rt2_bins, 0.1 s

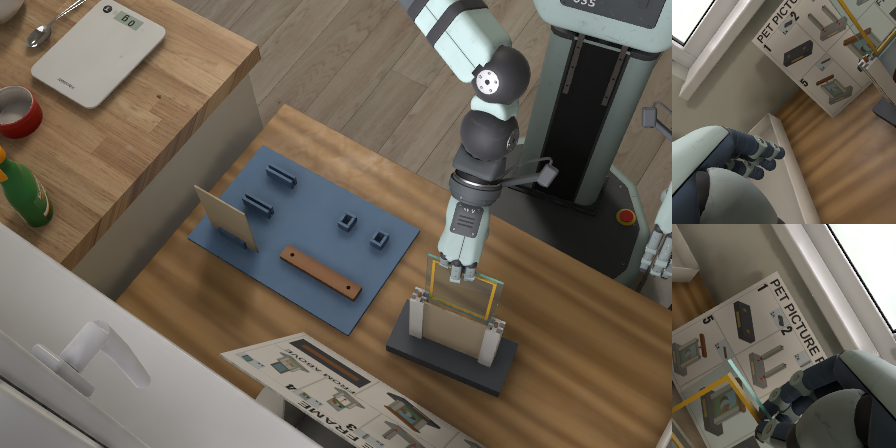R 590 -52 319, 6 -2 -100, 99 10 6, 0, tips 13 34 105, 20 46 105, 5 44 106, -8 37 46. L 436 172 302, 0 0 -100, -100 0 0, 81, tips 13 10 103, 18 -89 104, 3 -89 105, -11 -90 102. Base. Camera 1041 47 1311, -40 -26 -88, -42 91 -8

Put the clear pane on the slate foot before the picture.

0 129 128 121 128 129 128 255 128 128 128 128 128 128 128 128 128 128 128 128 128 128 128 128 128 128 0 128 128 128 128 128 128 128 128 128 128 128 128 128 128 128
